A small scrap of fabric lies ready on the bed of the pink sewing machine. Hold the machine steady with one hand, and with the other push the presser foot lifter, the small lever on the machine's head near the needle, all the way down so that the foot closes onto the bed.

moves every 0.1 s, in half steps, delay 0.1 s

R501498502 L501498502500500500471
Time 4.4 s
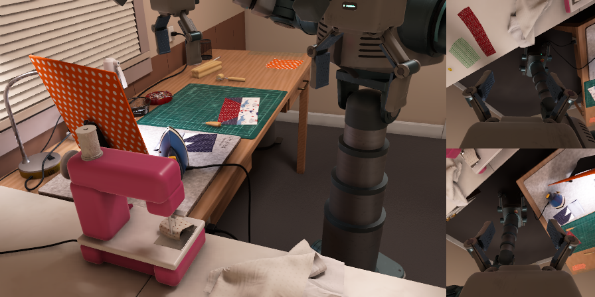C528 R476546425500600500441500581096e461504503 L537544362500600500441500581096e610502334

R498498492500510500500 L492504502502496503500
R490498476500526500500 L475516501505492509460
R481498451500536500500 L455532499510486513460
R473500430500540500500 L437546495515480517460
R471500419498540501500 L427554494516476523460
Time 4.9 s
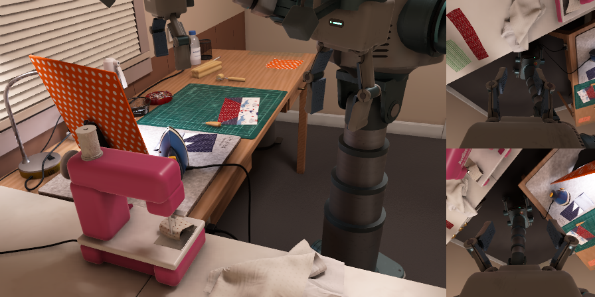C528 R473547417500600501458499591096e462504498 L529549362493600506435491576042e609504333

R470500418498538501500 L424556494517476525467
R470500418498538501500 L426554497517476525500e479530492
R470500418498540501500 L427554499516476523500
R469502421498540501500 L426554500516474523500
R469508421498540501500 L422554502517474525500
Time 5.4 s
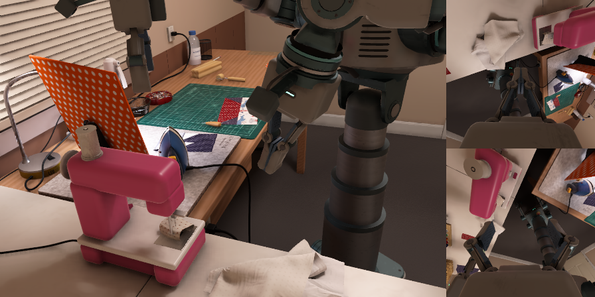C528 R465547394501600501493499600096e468504476 L509564360471594517425467557000e603512331

R469518421498538501500 L422552506515476526500
R470528425497538502500 L423550508515476526500
R477528441497540502500 L436540510515480521500
R486520464499540503500 L458526508509486516500
R494510485499528503500 L479512508505492509500
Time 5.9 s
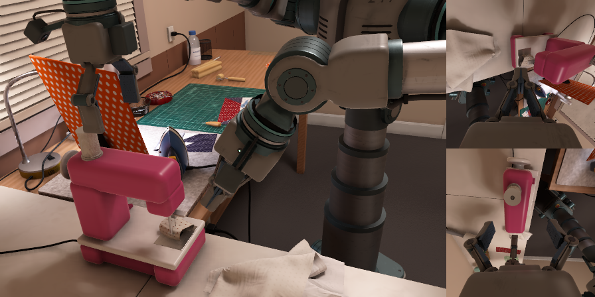C528 R457554375501600500530499596096e479510453 L490577361450584523424445534000e595522330

R499502498498512501500
L499496505
R501498506498500501500
hold
hold
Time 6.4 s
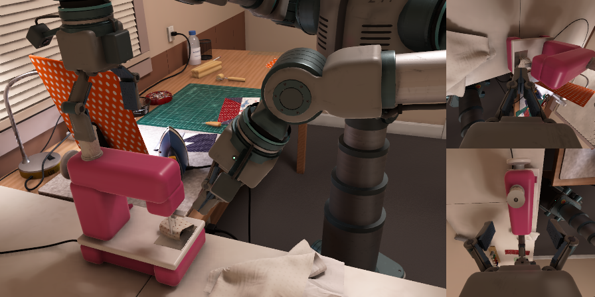C528 R456555373500600500538500592096e482511449 L488579362447582523424443532000e594524330

hold
hold
hold
R502496508 L501496506e498494501
R503496510 L501494506
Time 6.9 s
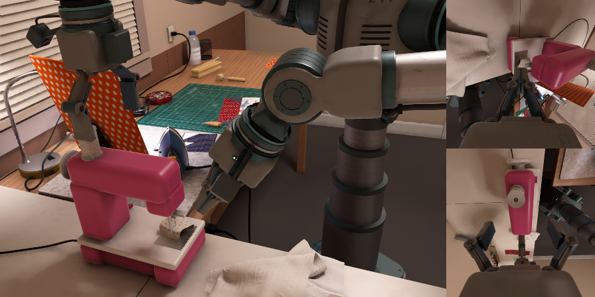C528 R456555373500600500538500592096e482511450 L488579362447582523424443532000e594524330

hold
L502496503
hold
R503496505
R503508505 L500498504
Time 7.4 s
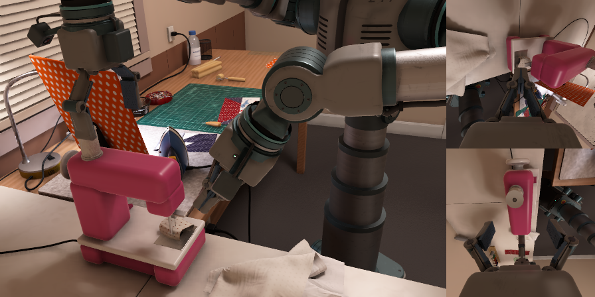C528 R456554374500600500538500592096e481511450 L488578362447582523424443532000e594523330

R501530506 L499498505
R500558504 L493502509
R499584503 L490504511498500501500
R499584503 L488506512
R499558503 L488506512
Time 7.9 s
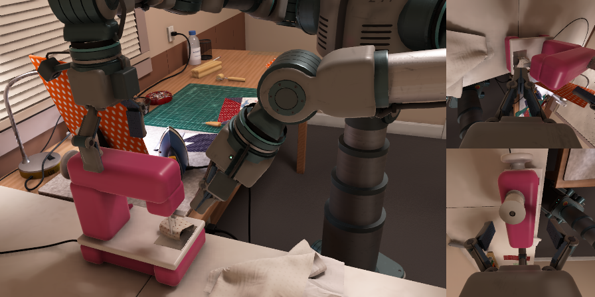C528 R457569374500600500538500593096e478516452 L487579363447582522425443532000e592523330

R502528503500502500460 L488508512
R503508505500500500460 L491508512
R502498503500500500460 L490508511
R500496504500500500460 L489510509
R502496503500500500469 L491510508
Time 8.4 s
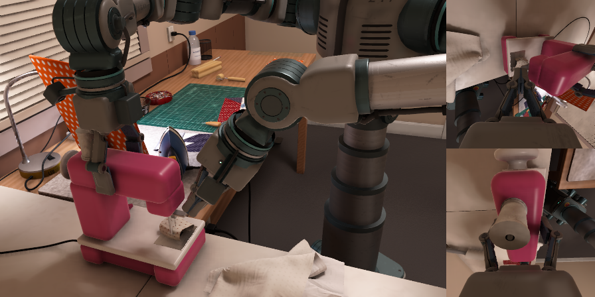C528 R456575373500600500538500592064e477521452 L483582366447582522425443532000e588524331

L494506506
L496506505
L500514504
L502518503
L501518502
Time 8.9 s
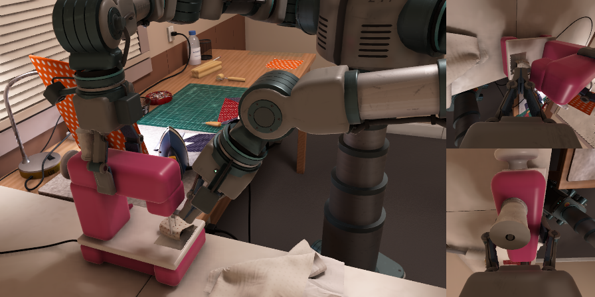C528 R456575373500600500538500592064e477521452 L482586366447582522425443532000e586526331

L501512502
hold
hold
hold
R500496504498500501532 L504494502
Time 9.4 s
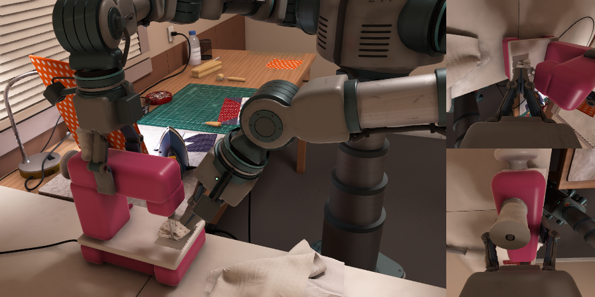C528 R456575373500600500538500592064e477521452 L482588366447582522425442532000e586527331

L507488500
L512476497
R503494505 L520462495
R503476505 L534452491
R503452505 L543448486500500500534
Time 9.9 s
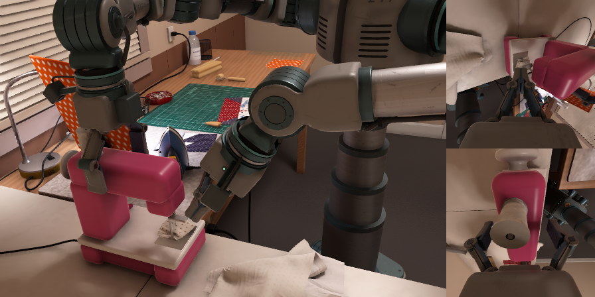C528 R456574373500600500538500592096e477520452 L486583365447582522425442532000e589525330

R505424504 L548446483e550480494
R506404510e525454488 L551448484500500500540
R513404530e507446512 L551448484500500500540
R521416548 L546450484499500498540
R519444552 L534462491499500498540
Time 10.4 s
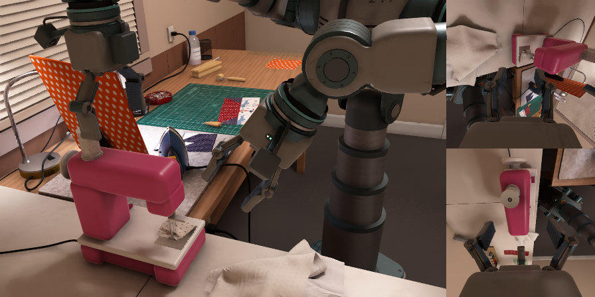C528 R458553377500600500538501592096e479510454 L499570359446581522425442532062e604521329

R512468540 L519476496500500500527
R505488520502500499500 L508488498
hold
L501498502
hold
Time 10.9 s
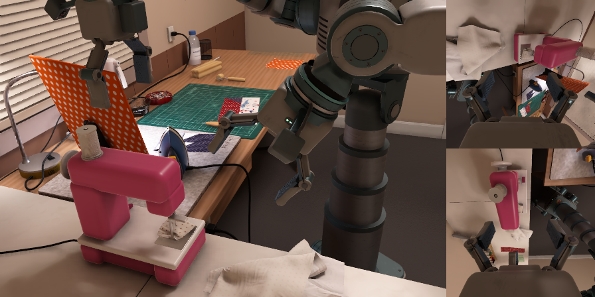C528 R460548383500600500538500592096e475504462 L503566358446582522425442532096e610520329

hold
R501498506
hold
hold
hold
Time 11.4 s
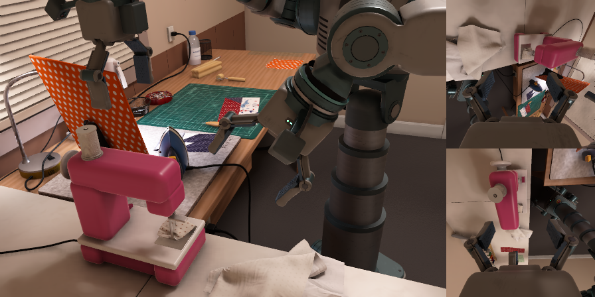C528 R460548383500600500538500592096e475504462 L503566358446582522425442532096e610520329

hold
hold
hold
hold
hold
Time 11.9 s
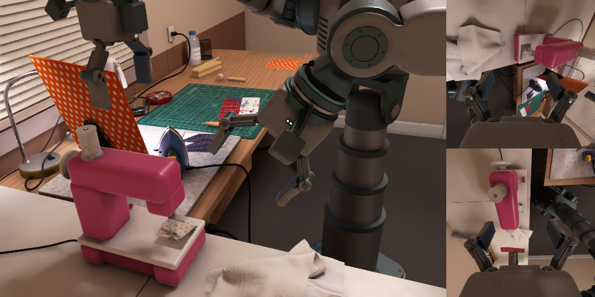C528 R460548383500600500538500592096e475504462 L503566358446582522425442532096e610520329

hold
hold
hold
hold
hold
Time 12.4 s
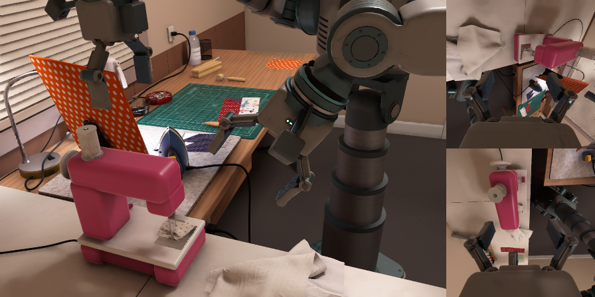C528 R460548383500600500538500592096e475504462 L503566358446582522425442532096e610520329

done
